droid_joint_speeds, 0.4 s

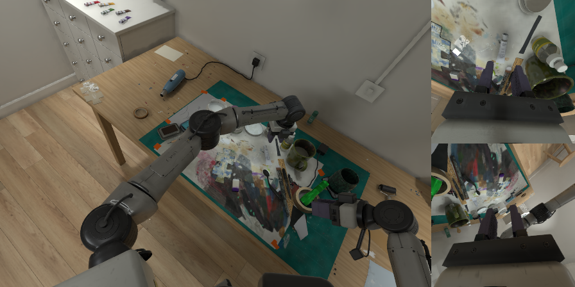R joints 104 14 -97 68 144 -74 147, 564 56 994, -32 62 -72, -91 1 41, 28. L joints 91 33 -87 46 88 -94 81, 694 371 868, 0 1 -100, 92 -38 0, 36. Torso joints 236. Base. Camera 129 35 1582, 36 46 -81, 88 -46 13

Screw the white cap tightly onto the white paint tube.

done
